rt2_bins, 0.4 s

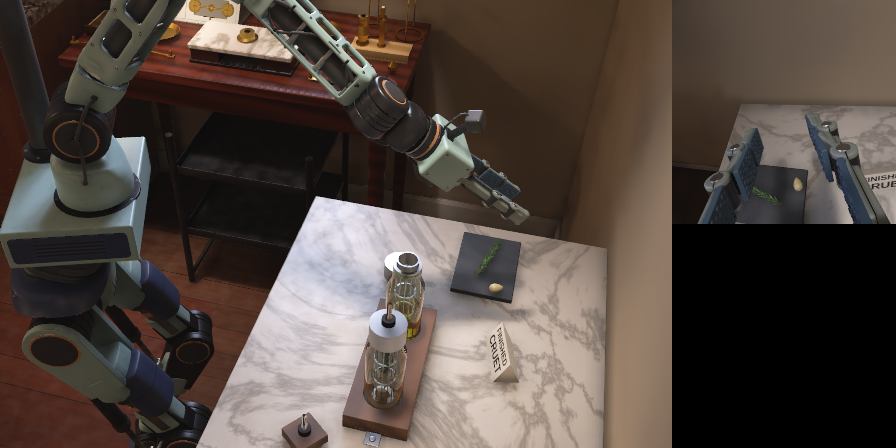R 712 -194 1091, 77 -4 -63, -4 -100 1, 48. Base. Camera 338 -1117 1869, 8 75 -66, 100 -10 1

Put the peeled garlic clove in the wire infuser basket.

0 122 138 63 130 132 102 181 128 128 128
